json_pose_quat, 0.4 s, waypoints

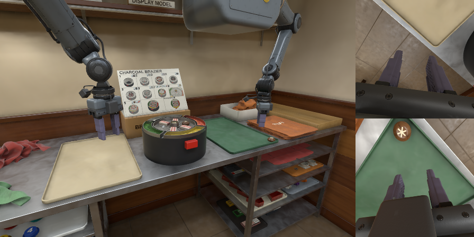R 54 -384 111, 0 -1 -100, -66 75 0, 43. L 150 400 218, 0 0 -100, 31 -95 0, 44. Base. Camera -453 550 448, 77 -56 -30, -59 -81 -1
{"right": {"position": [0.054, -0.384, 0.111], "rotation": [0.002, 0.350, -0.937, 0.002], "gripper": 0.043}, "left": {"position": [0.150, 0.400, 0.218], "rotation": [0.001, 0.988, 0.157, -0.001], "gripper": 0.044}, "base": [0.000, 0.000, 0.000]}

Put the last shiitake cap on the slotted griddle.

{"right": {"position": [0.018, -0.436, 0.068], "rotation": [0.002, 0.258, -0.966, 0.001]}}
